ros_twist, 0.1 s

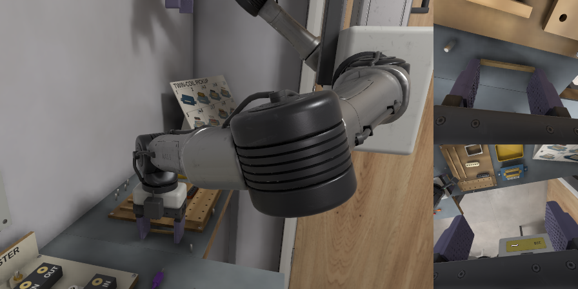R 500 30 487, 0 0 -100, 0 -100 0, 94. L 427 364 21, 0 0 -100, -100 -6 0, 62. Base. Camera 211 849 381, 20 -93 -31, -97 -22 3

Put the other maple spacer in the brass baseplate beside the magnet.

right_twist: {linear: {x: 0.000, y: 0.000, z: 0.000}, angular: {x: 0.00, y: 0.00, z: 0.00}}
right_gripper: {position: 0.094}
left_twist: {linear: {x: -0.019, y: -0.123, z: 0.148}, angular: {x: 0.00, y: 0.02, z: 0.52}}
left_gripper: {position: 0.061}
cmd_vel: {linear: {x: 0.000, y: 0.000}, angular: {z: 0.00}}
